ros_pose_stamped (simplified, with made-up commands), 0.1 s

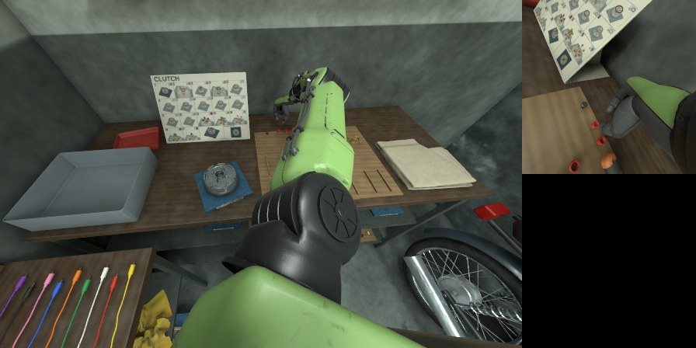R 293 -780 91, -1 6 -100, 91 -42 -4, 14, tips 15 26 124, 15 67 126, 6 43 74, -10 40 66. Base. Head -66 52. Camera 81 -69 603, 25 -56 -79, -91 -41 0
pose: {position: {x: 0.2931, y: -0.7802, z: 0.0915}, orientation: {x: -0.842, y: -0.538, z: -0.013, w: 0.030}}
gripper: {position: 0.0140}
thumb: {thumb_x: 0.0152, thumb_y: 0.0262, thumb_z: 0.1243}
index: {index_x: 0.0150, index_y: 0.0673, index_z: 0.1257}
middle: {middle_x: 0.0065, middle_y: 0.0432, middle_z: 0.0742}
ring: {ring_x: -0.0100, ring_y: 0.0405, ring_z: 0.0660}
base: {forward: 0.0000, left: 0.0000, turn_left: 0.000}
head: {pan: -1.153, tilt: 0.909}

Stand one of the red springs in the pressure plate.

pose: {position: {x: 0.2929, y: -0.7799, z: 0.0872}, orientation: {x: -0.846, y: -0.533, z: -0.011, w: 0.028}}
thumb: {thumb_x: 0.0153, thumb_y: 0.0263, thumb_z: 0.1243}
index: {index_x: 0.0151, index_y: 0.0674, index_z: 0.1252}
middle: {middle_x: 0.0064, middle_y: 0.0434, middle_z: 0.0740}
ring: {ring_x: -0.0100, ring_y: 0.0405, ring_z: 0.0661}
